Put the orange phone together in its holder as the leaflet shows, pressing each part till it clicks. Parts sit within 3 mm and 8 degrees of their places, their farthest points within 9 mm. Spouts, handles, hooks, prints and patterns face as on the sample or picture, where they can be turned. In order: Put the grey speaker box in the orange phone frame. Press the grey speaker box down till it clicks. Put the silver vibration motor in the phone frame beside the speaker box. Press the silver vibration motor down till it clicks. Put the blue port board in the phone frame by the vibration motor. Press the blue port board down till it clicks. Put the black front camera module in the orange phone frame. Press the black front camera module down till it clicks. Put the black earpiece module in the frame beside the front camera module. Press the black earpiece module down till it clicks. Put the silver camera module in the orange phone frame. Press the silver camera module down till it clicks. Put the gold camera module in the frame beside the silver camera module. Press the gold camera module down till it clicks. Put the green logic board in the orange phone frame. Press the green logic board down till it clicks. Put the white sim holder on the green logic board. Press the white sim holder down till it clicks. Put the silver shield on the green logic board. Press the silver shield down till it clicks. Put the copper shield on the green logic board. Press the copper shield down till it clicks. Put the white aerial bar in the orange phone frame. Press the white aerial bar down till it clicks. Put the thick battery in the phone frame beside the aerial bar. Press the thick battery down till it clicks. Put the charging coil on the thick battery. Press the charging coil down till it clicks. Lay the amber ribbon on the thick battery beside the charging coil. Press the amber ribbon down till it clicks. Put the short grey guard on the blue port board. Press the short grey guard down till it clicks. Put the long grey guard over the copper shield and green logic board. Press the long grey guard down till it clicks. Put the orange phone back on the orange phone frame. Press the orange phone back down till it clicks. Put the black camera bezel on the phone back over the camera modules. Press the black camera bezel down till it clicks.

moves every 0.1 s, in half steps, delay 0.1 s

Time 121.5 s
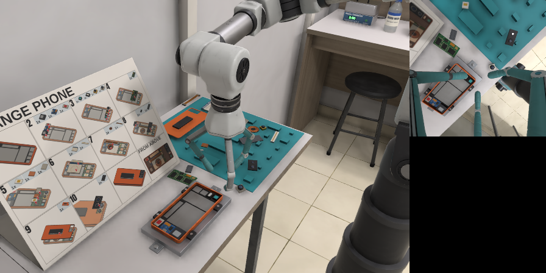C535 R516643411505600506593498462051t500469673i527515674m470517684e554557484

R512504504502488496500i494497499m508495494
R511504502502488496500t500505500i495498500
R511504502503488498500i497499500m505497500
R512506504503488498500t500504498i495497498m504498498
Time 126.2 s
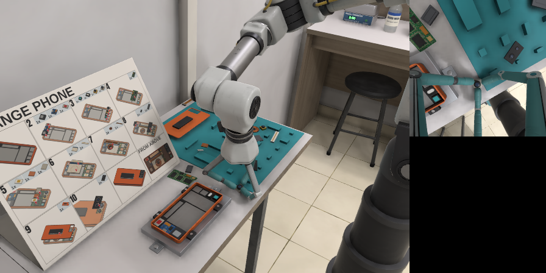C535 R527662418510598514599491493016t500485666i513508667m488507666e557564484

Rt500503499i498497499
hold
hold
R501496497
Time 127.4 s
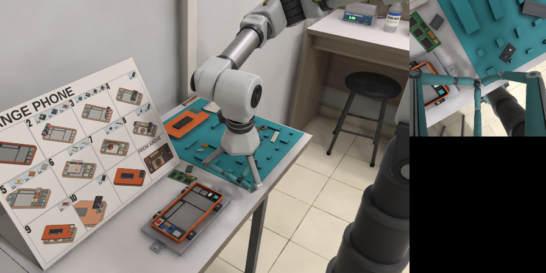C535 R527656418510598514599491493016t500485667i513508667m488507667e557561485

hold
hold
hold
R484488494497494499500
R462480490494486502500
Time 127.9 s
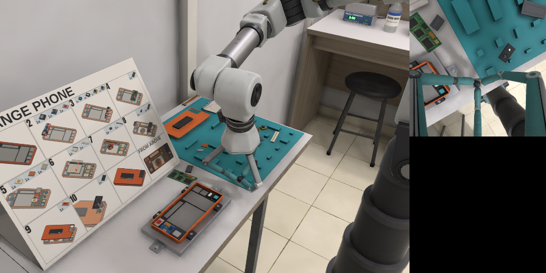C535 R527655418510598514599491493016t500485667i513508667m488507667e557561485

R428476484487472506500
R402482477481460508500
R389490476480454509500
R391500475481456511500
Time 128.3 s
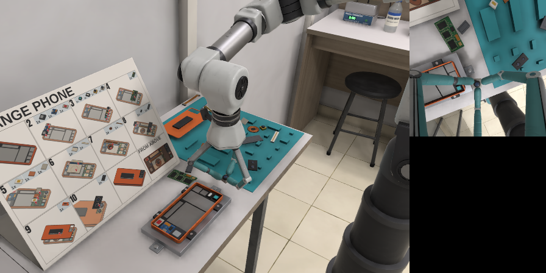C535 R515652415506599508599493509016t500485667i513508667m488507667e555558484

R410506479485464510500
R435510484491476508500
R462508490495486506500
hold
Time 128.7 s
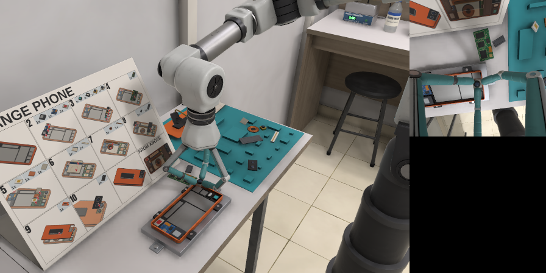C535 R501653412501600501596499528016t500485667i513508667m488507667e552558480

hold
hold
hold
hold
R501510497
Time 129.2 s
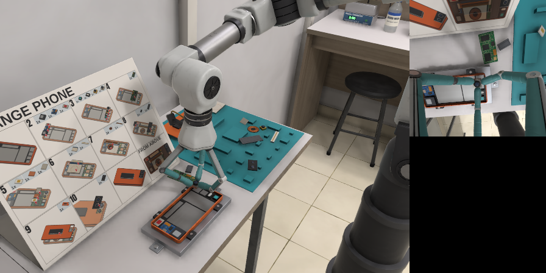C535 R499654412500600500595500530016t500485667i513508667m488507667e552559480

R501520497500502500500i498496499m501497500
R502522496
R501516497
R501508497500502500500m502499499
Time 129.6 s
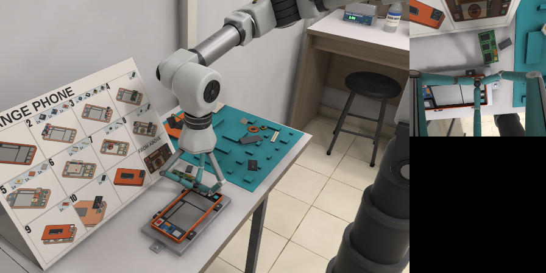C535 R499656412500600500595500530017t500485667i513507667m488506667e552560479

Rt500503498i498497498
Rt500503499m502500499
hold
Rt500504498
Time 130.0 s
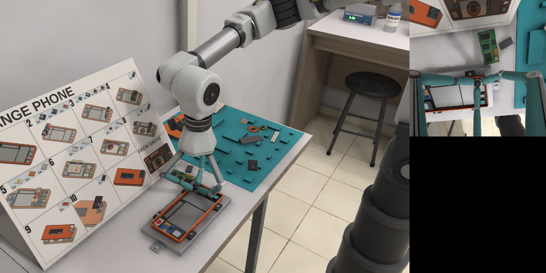C535 R499658411500600500596500529017t500485667i514507667m488506667e552561479

hold
Rt500502499i499499500m500499500
Rt500500501i499500500
R502496499t500499500i501500500m499500500
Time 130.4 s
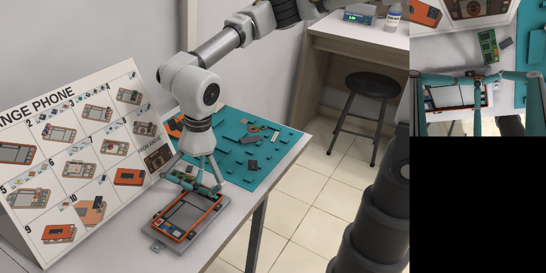C535 R499658411500600500596500529017t500485667i514507667m488506667e552561479

R501490497t500498500i502501500m498501500
R501486497
R501484497i501501500m498502500
R501486497
